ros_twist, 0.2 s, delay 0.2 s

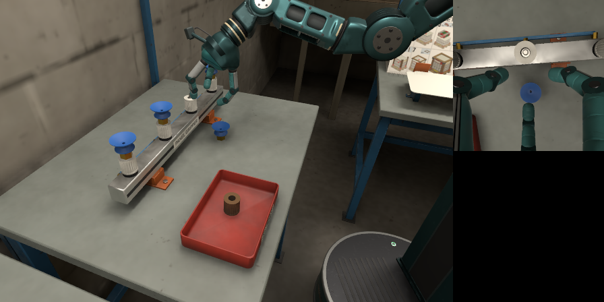R 671 -160 135, 30 -15 -94, -82 -55 -18, 62, tips 0 -39 152, 34 19 153, -34 20 152. Camera 652 560 477, -4 -80 -59, -100 4 1

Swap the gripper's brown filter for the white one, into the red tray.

twist: {linear: {x: -0.072, y: 0.031, z: -0.112}, angular: {x: -0.11, y: -0.21, z: 0.38}}
gripper: {position: 0.061}
thumb: {thumb_x: 0.000, thumb_y: 0.000, thumb_z: 0.000}
index: {index_x: 0.000, index_y: 0.000, index_z: 0.000}
middle: {middle_x: 0.000, middle_y: 0.000, middle_z: 0.000}
